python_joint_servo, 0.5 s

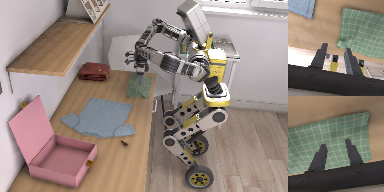R joints 106 21 -107 99 -79 76 -105, 430 -45 50, 4 0 -100, 0 -100 0, 41. L joints 127 44 -117 113 114 -81 60, 391 176 123, -1 0 -100, -1 -100 0, 38. Torso joints 229. Base. Camera 294 1763 1002, 4 -85 -53, -99 -8 6
right.servo_j([1.858, 0.370, -1.868, 1.729, -1.372, 1.330, -1.841])
right.gripper.move(0.041)
left.servo_j([2.214, 0.765, -2.050, 1.970, 1.995, -1.407, 1.047])
left.gripper.move(0.038)
torso.move(0.229)
base.move(0.000, 0.000, 0.000)

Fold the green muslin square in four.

right.servo_j([1.971, 0.539, -1.918, 2.116, -1.609, 1.266, -1.581])
left.servo_j([2.091, 0.505, -2.023, 1.640, 2.069, -1.415, 0.968])
